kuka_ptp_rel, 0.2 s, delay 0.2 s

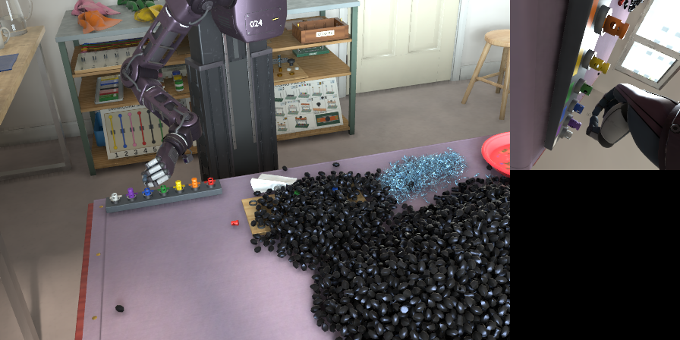R joints -39 29 4 116 -52 -67 21, 243 -457 61, -14 -92 -36, 99 -15 0, 0, tips 14 33 90, 16 46 92, 5 38 55, -9 36 49, -18 35 44. Torso joints 664. Base. Camera 1402 -781 733, -76 42 -49, 52 85 -7

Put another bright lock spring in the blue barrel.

PTP_REL {A1 0.30, A2 -0.03, A3 -0.11, A4 -0.34, A5 -0.04, A6 0.09, A7 0.03}
GRIP(0.1)
